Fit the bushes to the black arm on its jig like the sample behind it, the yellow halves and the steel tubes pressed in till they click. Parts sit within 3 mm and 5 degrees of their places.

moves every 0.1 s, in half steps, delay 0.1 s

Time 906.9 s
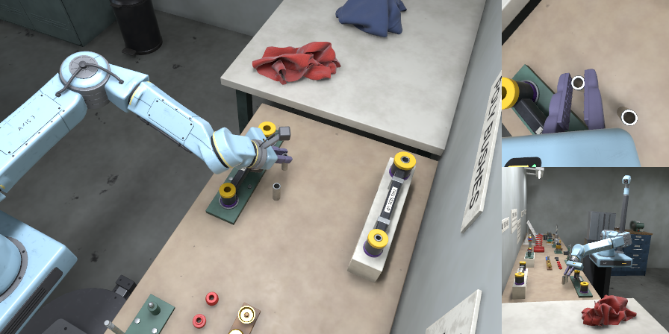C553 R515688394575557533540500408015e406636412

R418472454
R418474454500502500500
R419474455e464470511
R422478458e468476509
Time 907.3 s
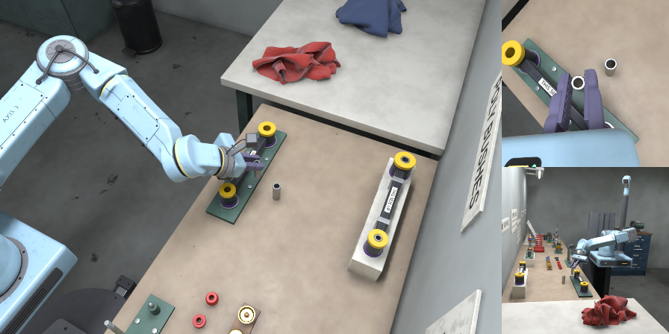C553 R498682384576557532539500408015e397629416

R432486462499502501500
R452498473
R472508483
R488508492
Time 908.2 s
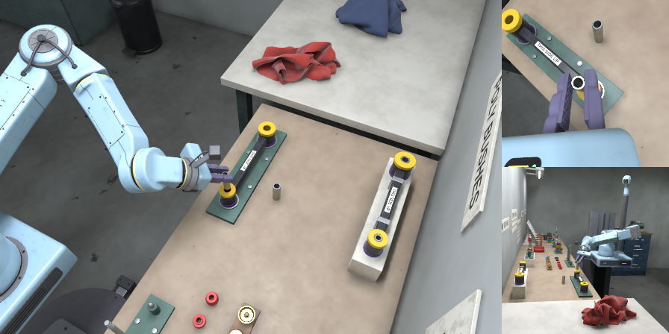C553 R482680376576558531538500407015e391625417

R500518500
R500518500
R500516500
R500520500
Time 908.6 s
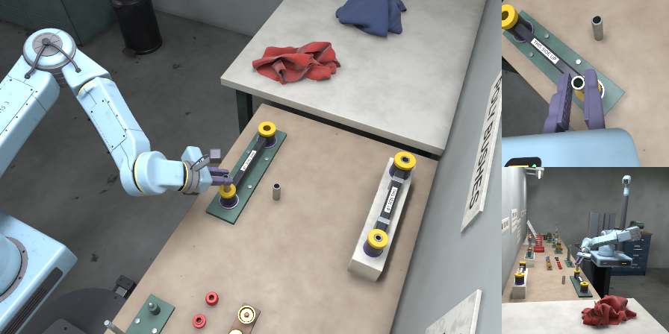C553 R482683376576557531538500407015e392627418

R500526500
R500530500
R500532500e504540504
R500526500e502534504
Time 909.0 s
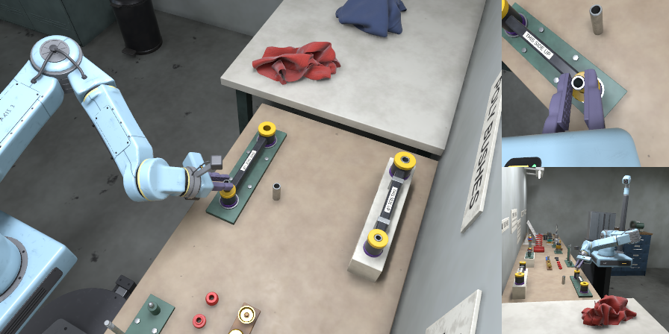C553 R482689376576558531538500407015e393632418

R500520500e500522503
R500510500e499510501
R500504500e499502501
Re499498501
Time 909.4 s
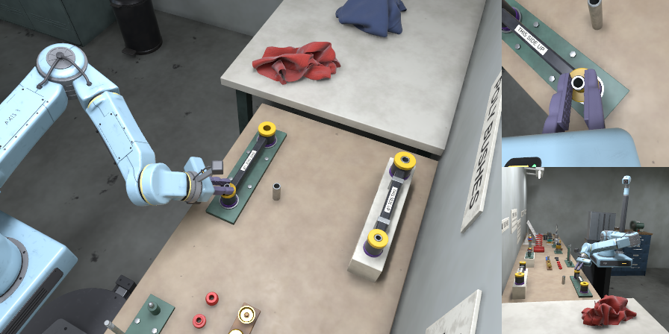C553 R482693376576558531538500407015e393637419

hold
R500500500501500499510
R500500500501500499509
R500500500500500500500
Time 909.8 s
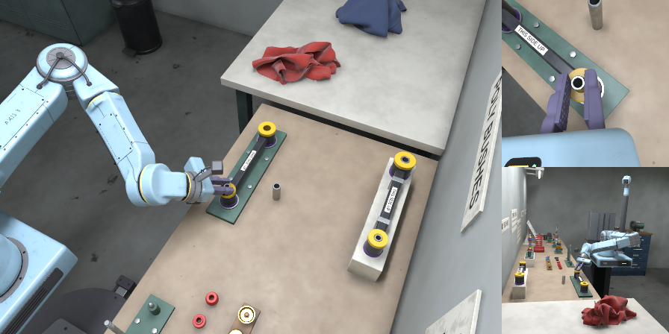C553 R482693376576557531538500407021e393637419

hold
R500500500
R501500499
R502500494
hold
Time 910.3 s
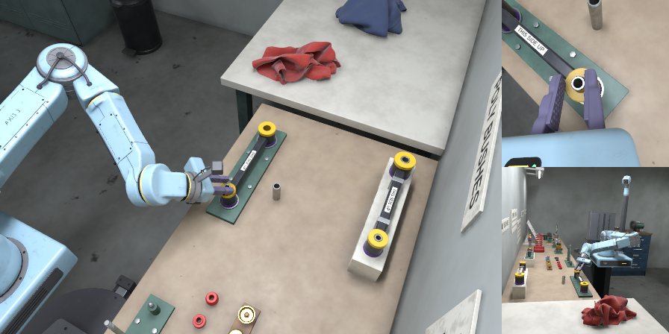C553 R482693376576557531538500407024e393637419

hold
hold
R495498503500500500485
R490496505
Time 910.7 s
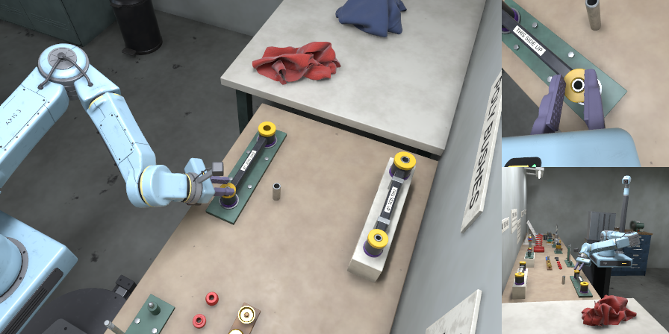C553 R482693375576557531538500407024e394637418

R493496505
R499500501
R500506500
R500512500
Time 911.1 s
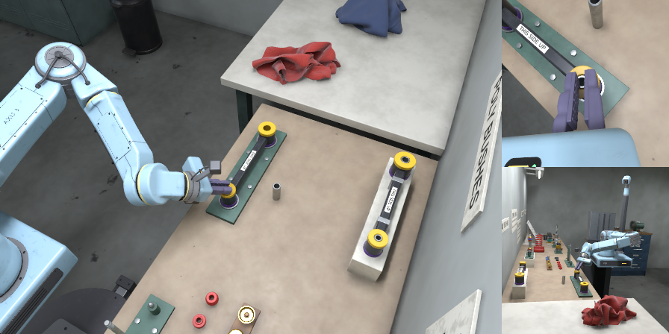C553 R481692376576557531538500407008e392637419

R501516501
R501522501
R501528501
R501532501
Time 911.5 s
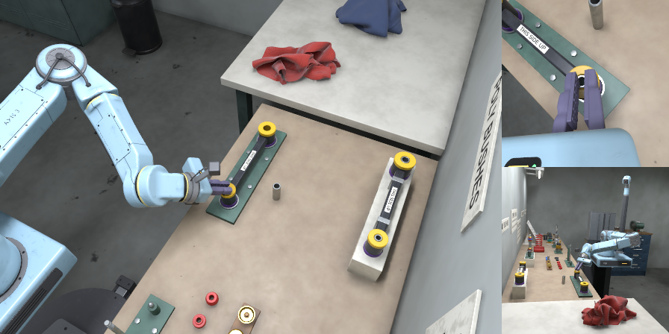C553 R481693376577555531538500407008e392638419

R501532501
hold
hold
R501514501
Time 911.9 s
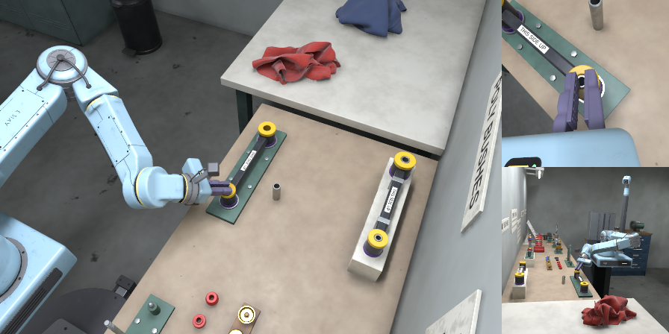C553 R481693376578554532538500407008e392639419

R501494501
R520470502e509466492
R547452501499500501525
R575468500500502500500
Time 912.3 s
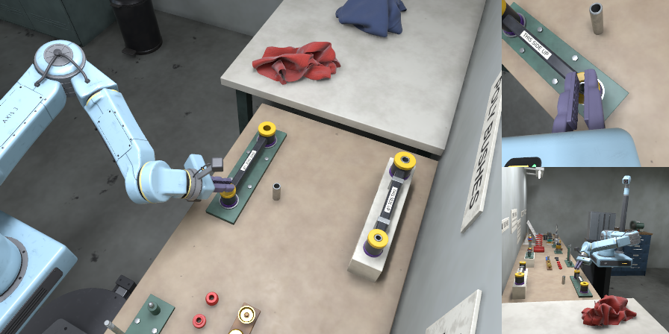C553 R484689376576557531538500407008e393635419

R594492500501502499500
R596508500e561522471
R588514500500500497500
R564518500
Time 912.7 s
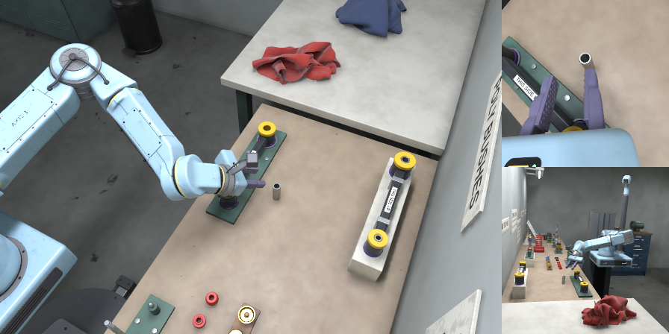C553 R503687376577556530537500407033e404634413

R534520501
R513514501
hold
hold
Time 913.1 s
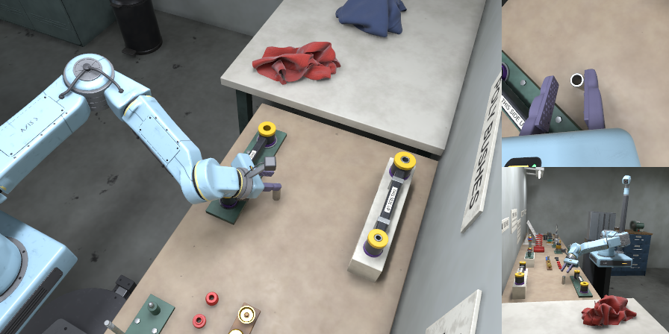C553 R510690376577556530537499407033e410638410

hold
R504512504
R510522506501502499500
R512532508
R507534507
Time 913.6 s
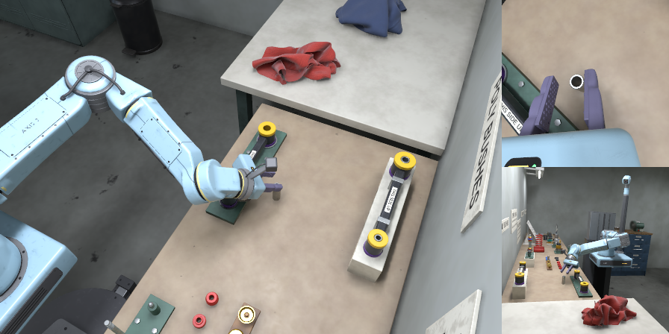C553 R511693377578555530536500407033e410640410

R503528505e503530500
R499520504500500500494
R498512506
R499504504
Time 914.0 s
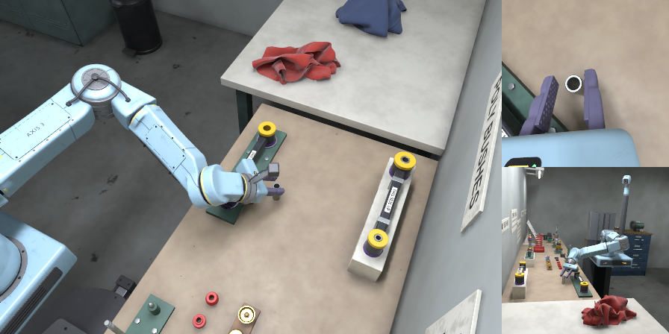C553 R512699378578555530536500407032e410645410

R499500501
hold
R500500500500500500473
R500500500
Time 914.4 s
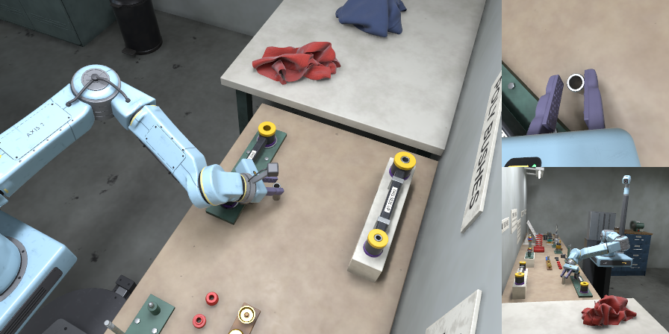C553 R512699379578555530536500407027e410646410

hold
hold
hold
hold
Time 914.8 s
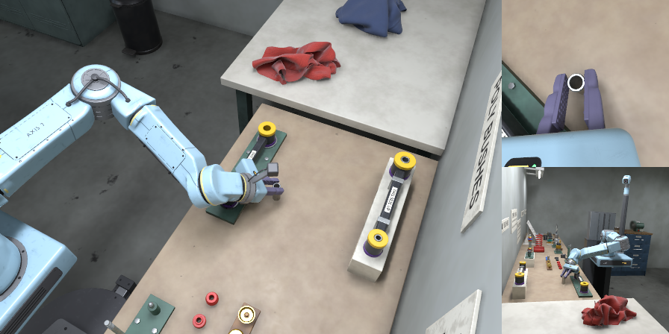C553 R512699379578555530536500407019e410646410

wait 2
R500480500
R499460507500498500500
R495450539500494500500
R492450573499490501500e467460516
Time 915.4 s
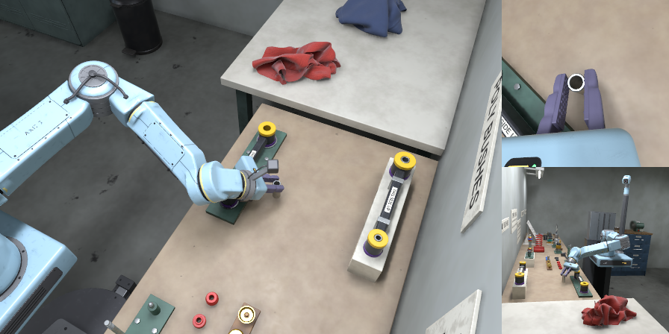C553 R512695379578555531537500407019e410642410

R490454596500486500500e457468521
R491460601500486500500e460470518
R492464605500486500500e463470515
R491466607500486500500e468474512
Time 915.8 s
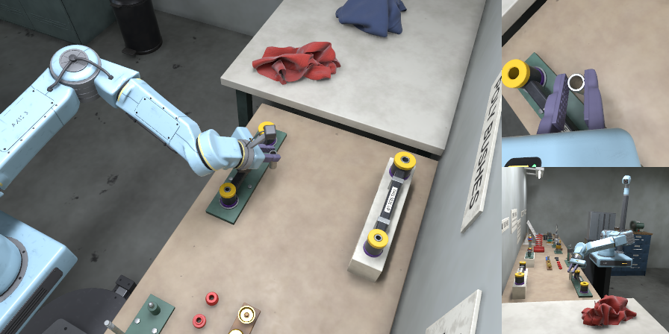C553 R510685397575555537545500411019e402634414

R489472603500486500500e468482512
R490476593500488500500e476486509
R493490568501490499500e483496507
R495504541501492499500e497506503
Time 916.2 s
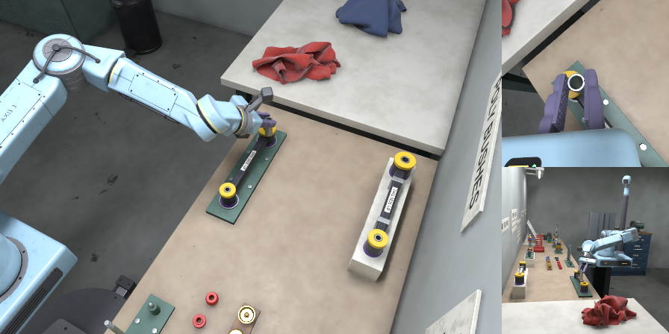C553 R508679419571555544553499415019e395630417

R498508520e501508501
Re499504501
hold
hold
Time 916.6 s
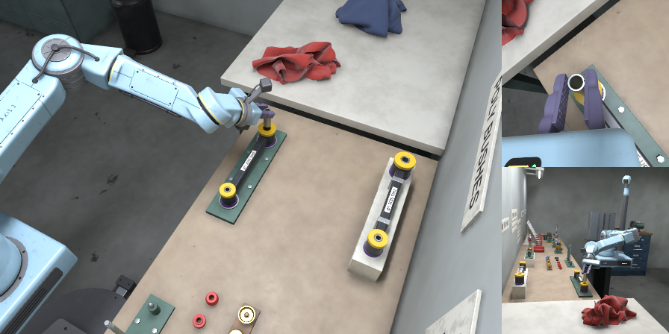C553 R507680425569555547556499417019e394631417

R499510499
R499518499500500503500
R500520500
R500514500500500500500
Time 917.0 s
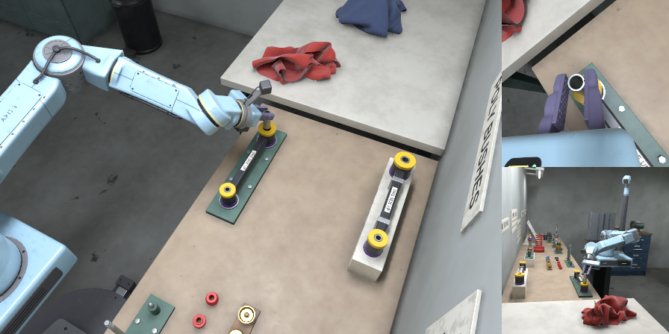C553 R507682425569555547556500417019e395632417

R500518500
R500524500
R500530500
R499532499e499532504
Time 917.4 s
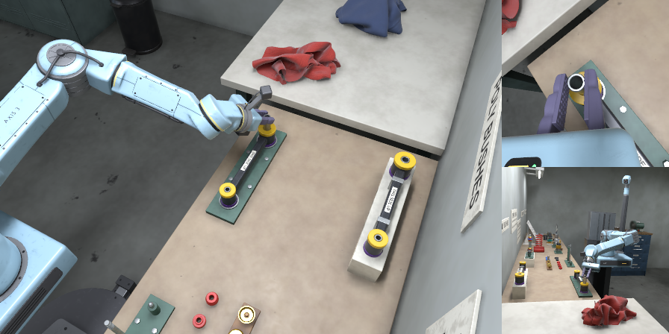C553 R507686425569555547556500417019e395635417

R499528499e500526503
R500520500e501518501
R500508500e500504500
hold
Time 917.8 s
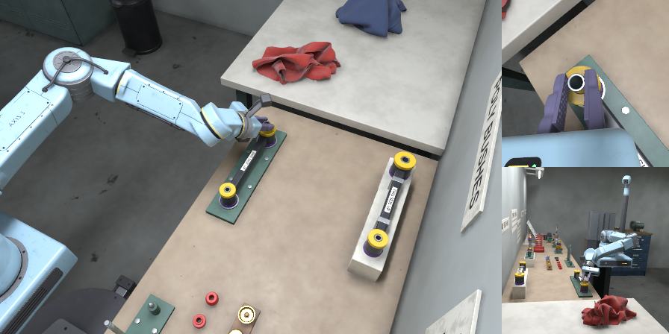C553 R507692425569555547556500417019e395640418

hold
hold
R500500500500500500510
R500500500500500500509
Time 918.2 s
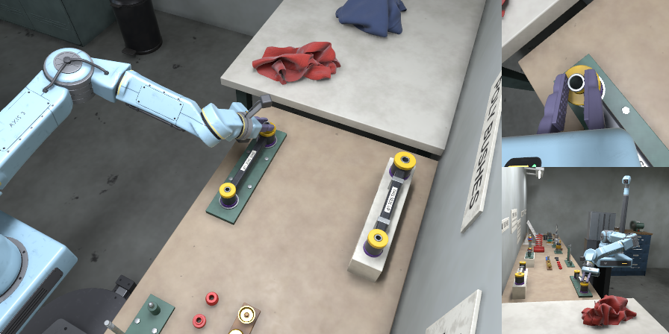C553 R507692425569555547556500417019e395640418

hold
hold
hold
R503500497
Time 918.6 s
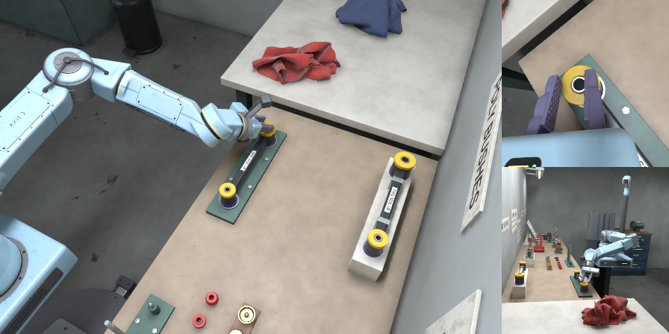C553 R507692425569555547556500417028e395640418

R502500494
hold
hold
hold
R495498503500500500484
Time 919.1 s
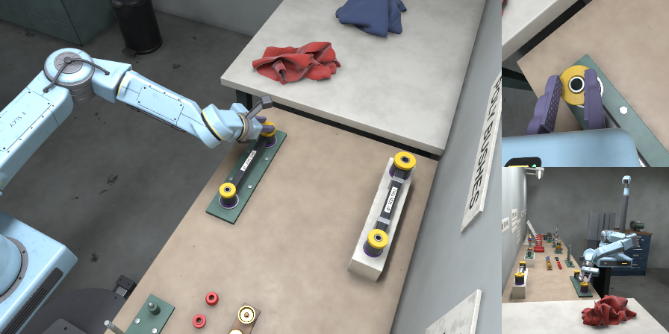C553 R507692424569555547556500417028e396640418

R489496506
hold
R499500501
R501508501
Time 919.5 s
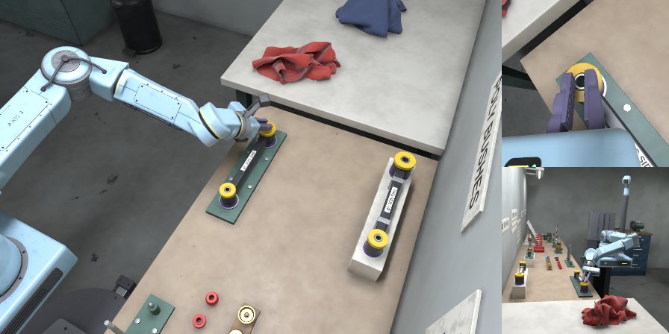C553 R506692425569555547556500417012e395639418

R501516501
R500520500
R500526500
R501534501
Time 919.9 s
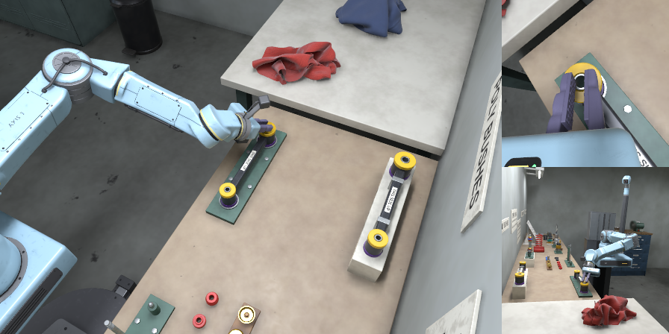C553 R506693425570554547556500417012e395640418

R501540501
hold
R501540501
hold
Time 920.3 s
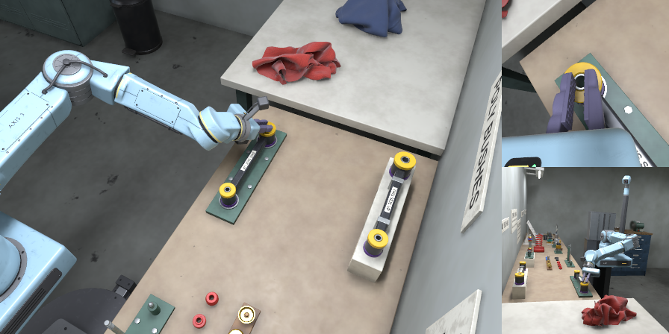C553 R506693425570552548556500417012e395642418

hold
R501524501e500508500
R500504500495500506540
R497474500495500506540
R494438498496500504540
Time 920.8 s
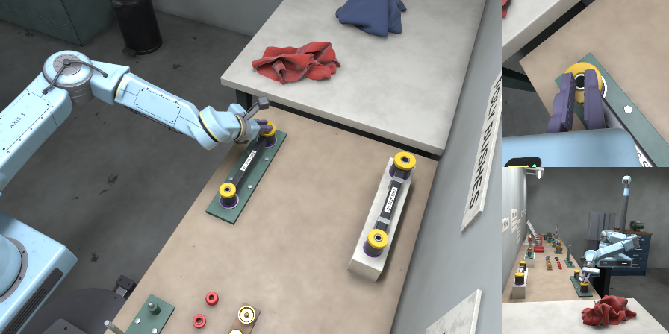C553 R506693425570554547556500417012e394641419

R485416490496500504540e486424495
R473416482498500506536e474422496
R466426478496500507500e474426493
R465440477495500506500
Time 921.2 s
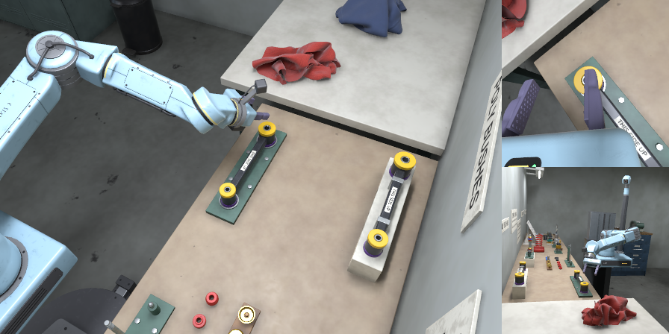C553 R503678423568557546556500417064e391627418

R472456480495500506500
R481472488
R493488493
R497496500
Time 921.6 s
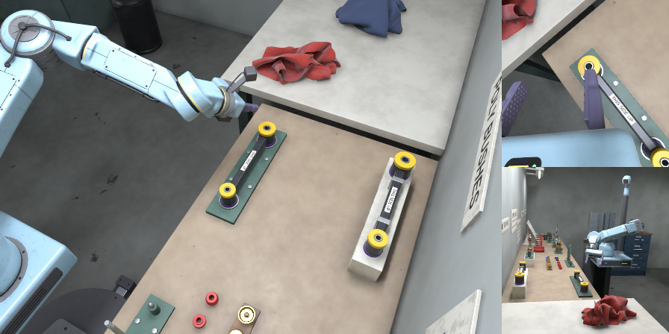C553 R497667419566561544556500417072e387615416

hold
hold
hold
hold
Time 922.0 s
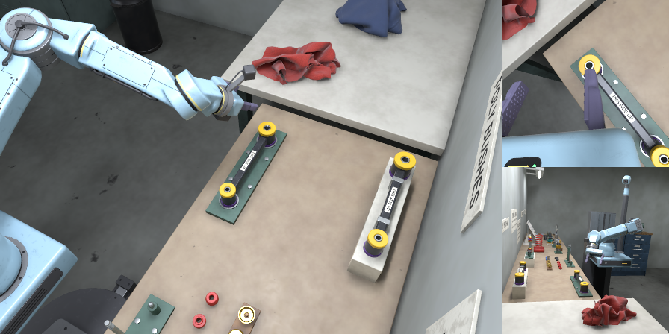C553 R496667419566561544556500417072e386615416

hold
hold
hold
hold
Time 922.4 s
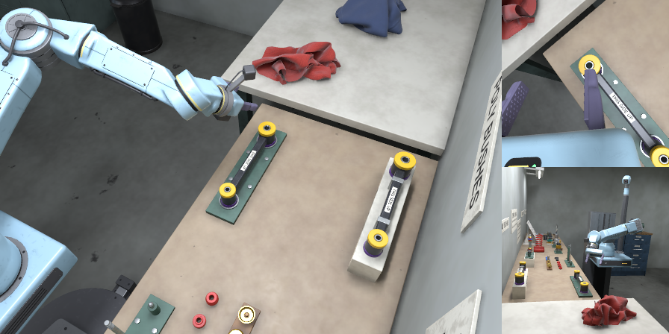C553 R496667419566561544556500417072e386615416

hold
hold
hold
hold
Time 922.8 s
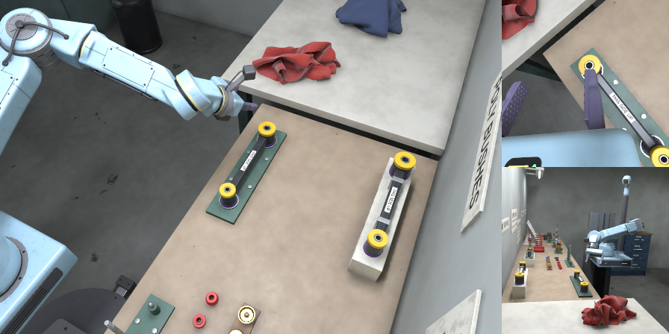C553 R496667419566561544556500417072e386615416

done
